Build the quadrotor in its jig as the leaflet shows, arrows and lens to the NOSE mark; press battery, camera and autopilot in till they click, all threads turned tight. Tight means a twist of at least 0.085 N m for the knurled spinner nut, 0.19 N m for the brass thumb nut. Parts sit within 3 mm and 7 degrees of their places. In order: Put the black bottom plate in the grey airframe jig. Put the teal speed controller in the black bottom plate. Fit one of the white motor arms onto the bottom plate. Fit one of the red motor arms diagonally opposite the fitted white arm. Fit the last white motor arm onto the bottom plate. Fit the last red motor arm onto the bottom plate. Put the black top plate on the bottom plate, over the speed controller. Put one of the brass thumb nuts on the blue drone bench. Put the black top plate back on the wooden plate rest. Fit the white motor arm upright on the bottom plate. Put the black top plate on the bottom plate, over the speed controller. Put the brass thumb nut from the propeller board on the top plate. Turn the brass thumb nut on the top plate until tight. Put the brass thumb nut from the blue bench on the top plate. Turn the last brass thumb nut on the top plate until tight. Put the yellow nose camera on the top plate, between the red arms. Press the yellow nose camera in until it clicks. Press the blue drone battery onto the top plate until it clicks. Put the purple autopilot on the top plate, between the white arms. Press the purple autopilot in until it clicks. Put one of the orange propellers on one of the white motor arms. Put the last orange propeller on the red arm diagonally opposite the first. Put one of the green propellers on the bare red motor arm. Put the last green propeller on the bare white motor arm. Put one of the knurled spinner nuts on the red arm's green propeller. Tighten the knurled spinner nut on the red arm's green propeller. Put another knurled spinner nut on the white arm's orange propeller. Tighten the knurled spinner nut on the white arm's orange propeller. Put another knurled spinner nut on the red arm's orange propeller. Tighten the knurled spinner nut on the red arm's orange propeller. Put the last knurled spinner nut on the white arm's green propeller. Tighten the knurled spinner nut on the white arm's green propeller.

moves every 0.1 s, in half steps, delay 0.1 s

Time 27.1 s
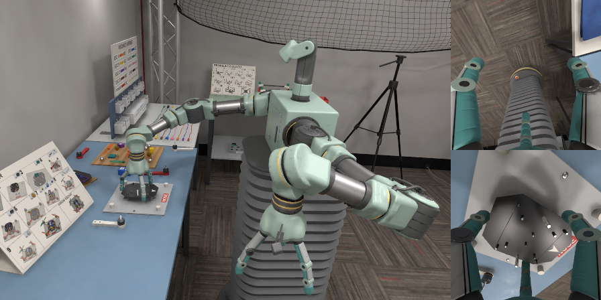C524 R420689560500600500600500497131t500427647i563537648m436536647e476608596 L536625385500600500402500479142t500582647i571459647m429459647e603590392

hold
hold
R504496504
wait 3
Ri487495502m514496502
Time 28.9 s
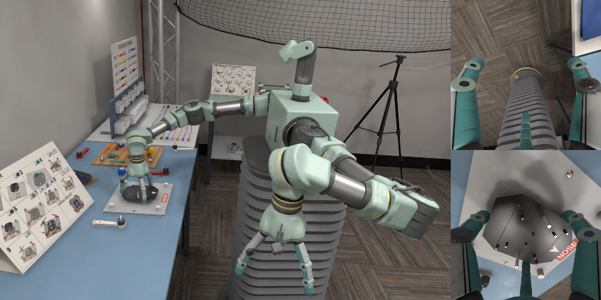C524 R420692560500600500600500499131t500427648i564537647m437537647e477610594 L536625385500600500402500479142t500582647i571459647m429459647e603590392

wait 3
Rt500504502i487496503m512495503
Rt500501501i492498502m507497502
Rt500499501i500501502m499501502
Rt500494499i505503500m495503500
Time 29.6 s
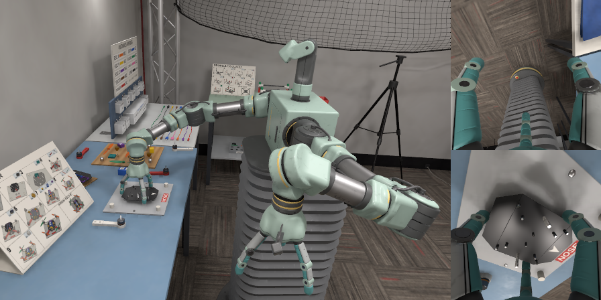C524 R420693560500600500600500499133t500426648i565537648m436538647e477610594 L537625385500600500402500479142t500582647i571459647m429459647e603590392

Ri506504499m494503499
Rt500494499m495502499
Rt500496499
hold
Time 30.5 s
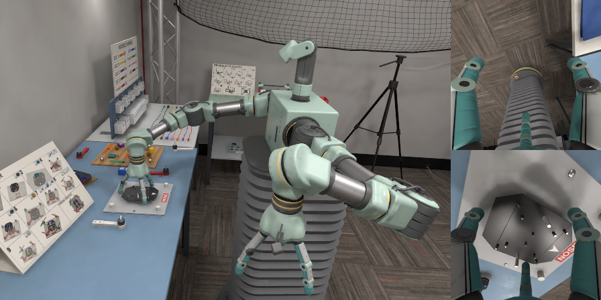C524 R420692559500600500600500499142t500418646i571541647m429541647e477609595 L536625385500600500402500479142t500582647i571459647m429459647e603590392

R504448536500492500500t500512500i491495499m509495499
R503450566500484500500t500508500i491495499m509495499
R503456596498476500500t500506500i490494500m509495500
R503464618498472500500t500505500i489494500m510494500
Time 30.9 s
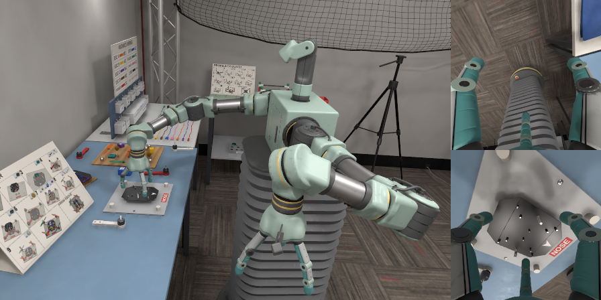C524 R420685565500600501600500504117t500433647i558533646m442533647e477604603 L536625385500600500402500479142t500582647i571459647m429459647e603590392

R503472618498472500500t500505500i489494500m510494500
R503476602500476500500t500506500i490494500m510494500
R503480574500482500500t500507500i490494500m510494500
R503482544t500508500i490494497m510494498
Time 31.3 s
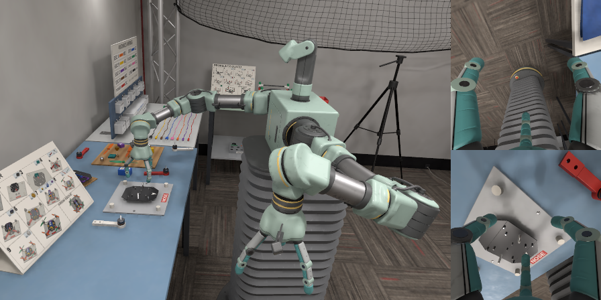C524 R420681582500600500598500518093t500440647i545526647m454526647e480600615 L536625385500600500402500479142t500582647i571459647m429459647e603590392

R504486522500494500500t500509500i490494493m510494494
Rt500509500i489494489m511494490
Rt500509500i489494489m511494488
Rt500512494i492495493m509495492
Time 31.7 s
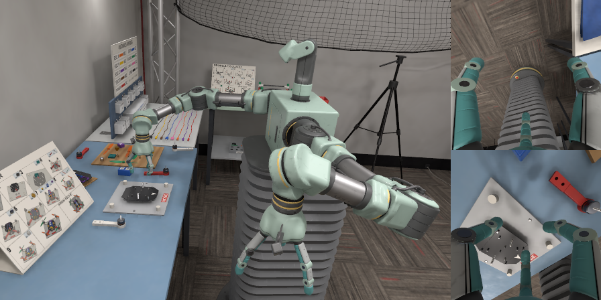C524 R420679586500600500598500522068t500450647i533519640m466519641e480599617 L536625385500600500402500479142t500582647i571459647m429459647e603590392

Rt500512490i497498497m503498496
Rt500512488i498499499m503499499
R502498502t500511491m501500499
Rt500504500i496497498m505498498
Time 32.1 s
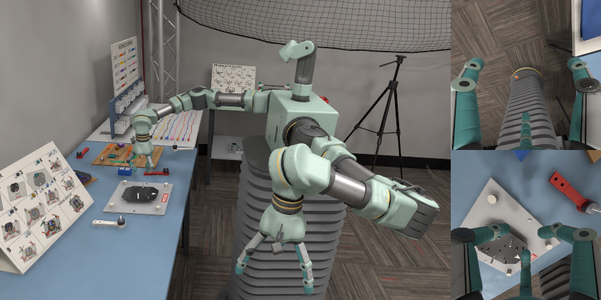C524 R420679586500600500598500522047t500465637i525515633m474515633e480599617 L536625385500600500402500479142t500582647i571459647m429459647e603590392

Rt500495504i499499500m501499500 B504494501
Rt500498499 B510485503
Rt500503496 B518475506
Rt500505496 B525466508
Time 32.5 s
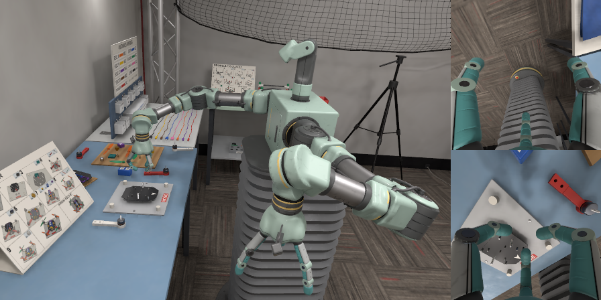C524 R418678588500600500597500523042t500467635i524513633m476514633e476599621 L536625387499600500402499478142t500582647i571459647m429459647e600590397

Rt500501499i498499499m502499499 B531457509
Rt500502499i500501500m500501500 B536450510
B539446512
Ri501501500m499500500 B541443513
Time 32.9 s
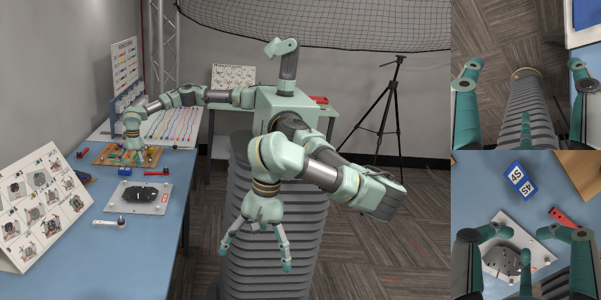C524 R402680601500600500597500525039t500471633i523514632m477514632e459599636 L524625404500600500403500476142t500582647i571459647m429459647e588590415

Rm499500500 L506498498500500500500 B542442513
B542443512
B539446512
B535450511
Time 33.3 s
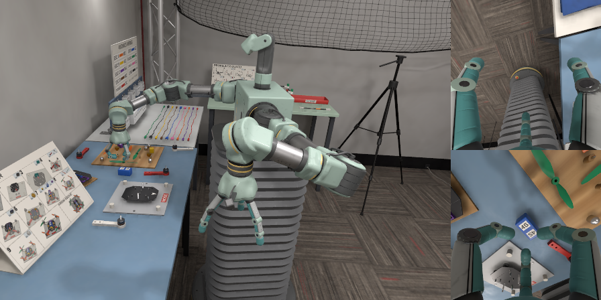C524 R382679617500600500596500528040t500472632i524514632m476514633e437599653 L511625424500600500404500473142t500582647i571459647m429459647e575590437

L504498500 B531457510
B525465507
B518475505
B511485503
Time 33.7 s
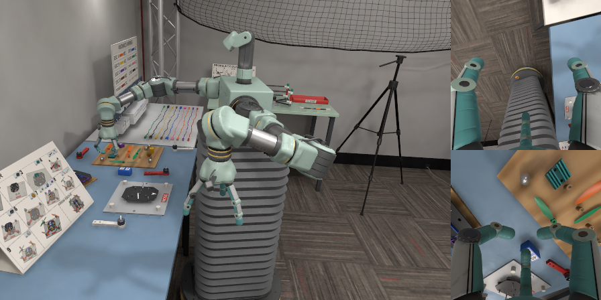C524 R367680628500600500595500531040t500472632i524514632m476514633e423599665 L501624439500600499405500470142t500582647i571459647m429459647e566590451

hold
hold
hold
hold
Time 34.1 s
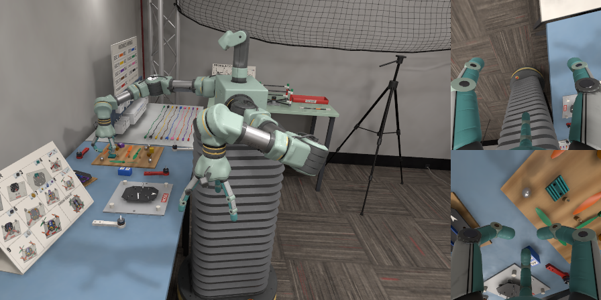C524 R365679629500600500595500531040t500472632i524514632m476514633e422599666 L500625440500600500405500470142t500582647i571459647m429459647e565590453

hold
hold
hold
hold
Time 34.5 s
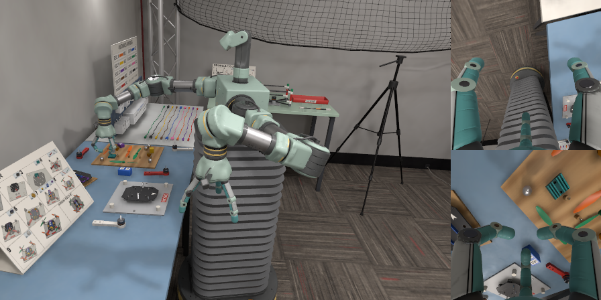C524 R365679628500600500595500531040t500472632i524514632m476514633e422599665 L500625440500600500405500470142t500582647i571459647m429459647e565590452

hold
hold
hold
hold
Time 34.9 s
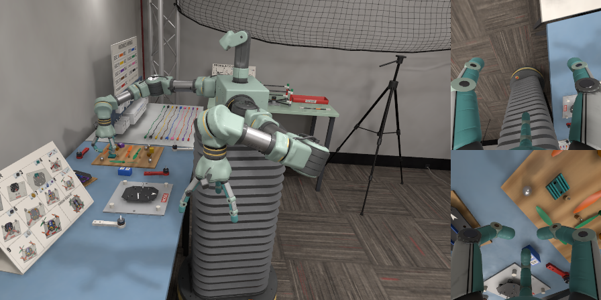C524 R365679628500600500595500531040t500472632i524514632m476514633e422599665 L500625439500600500405500470142t500582647i571459647m429459647e565590452

hold
R500506518500496500500
R500514538500490500500
R495522572500482500500
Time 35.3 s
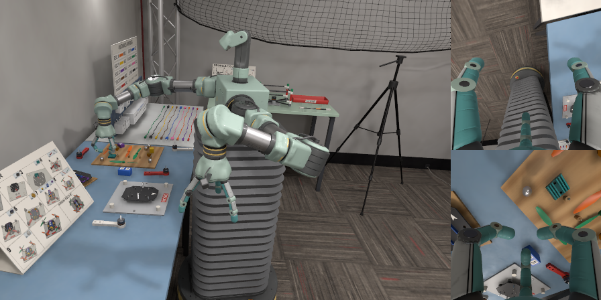C524 R365679629500600500595500531040t500472632i524514632m476514633e422599665 L500625440500600500405500470142t500582647i571459647m429459647e565590452

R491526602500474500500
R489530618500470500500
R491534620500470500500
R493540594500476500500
